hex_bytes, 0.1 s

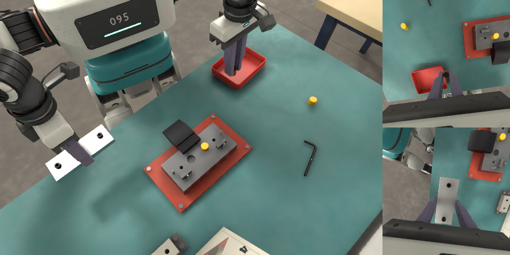R -288 539 258, 0 100 0, 66 0 -75, 56. L 76 549 496, -1 100 -1, -75 -1 -66, 19. Base. Camera 655, -6 87 50, 100 6 0

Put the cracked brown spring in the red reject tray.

800800800800800800A467A071B852800800800FFF800800800
